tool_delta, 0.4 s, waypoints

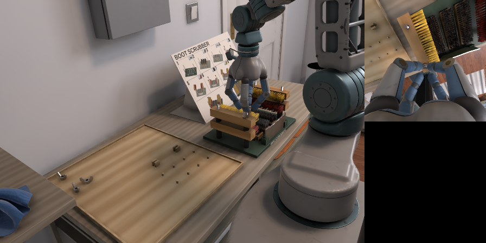R 168 413 850, 0 100 0, 94 0 -33, 26, tips 0 -22 157, 20 0 155, 0 22 158, -19 0 155. Base. Camera 584, -4 47 88, 100 8 0

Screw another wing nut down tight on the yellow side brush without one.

R500500497500500500500t500500500i502500502m500500500r497500502 B500500500
